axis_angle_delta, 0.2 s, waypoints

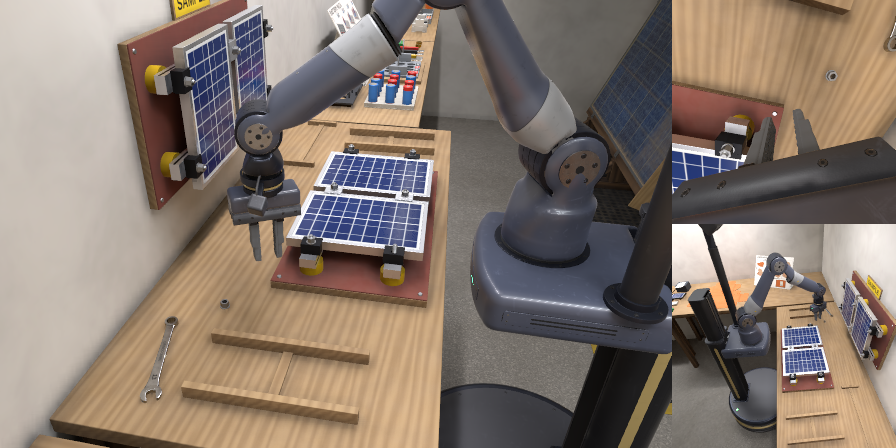R 529 150 87, 0 0 -100, 86 51 0, 25. Base. Camera 258 873 604, 17 -84 -52, -98 -21 1

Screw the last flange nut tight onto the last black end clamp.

position: 2.0 1.8 -0.9; rotation: 0.00 0.00 1.00 24.6
base: 0.0 0.0 0.0
